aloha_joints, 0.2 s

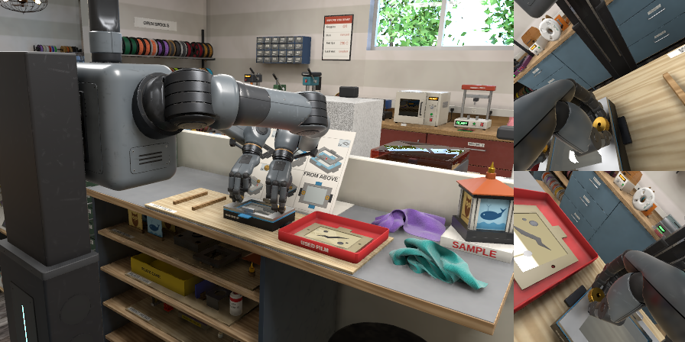R joints 77 37 -90 60 -75 106 15, 511 -138 68, -2 1 -100, -93 -37 1, 18, tips 16 30 124, 25 65 125, 6 63 124, -13 40 59. L joints 87 29 -110 58 -37 83 46, 503 20 67, 0 -1 -100, 95 30 0, 19, tips 17 -29 123, 25 -65 124, 6 -64 124, -13 -40 59. Torso joints 709. Base. Camera -472 -838 473, 75 61 -24, 63 -77 2
[1.522, 0.508, -1.917, 1.012, -0.641, 1.449, 0.807, 0.20, 0.017, -0.029, 0.123, 0.025, -0.065, 0.124, 0.006, -0.064, 0.124, -0.013, -0.040, 0.059, 1.344, 0.650, -1.566, 1.047, -1.301, 1.847, 0.253, 0.19, 0.016, 0.030, 0.124, 0.025, 0.065, 0.125, 0.006, 0.063, 0.124, -0.013, 0.040, 0.059, 0.709, 0.000, 0.000, 0.000]

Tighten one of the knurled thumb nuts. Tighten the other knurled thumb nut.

[1.579, 0.351, -1.979, 0.885, -0.760, 1.632, 0.448, 0.04, 0.018, -0.039, 0.120, 0.025, -0.060, 0.123, 0.006, -0.060, 0.122, -0.013, -0.041, 0.058, 1.256, 0.721, -1.483, 1.027, -1.146, 1.756, 0.604, 0.03, 0.018, 0.041, 0.120, 0.024, 0.056, 0.123, 0.006, 0.058, 0.122, -0.013, 0.041, 0.058, 0.710, 0.000, 0.000, 0.000]
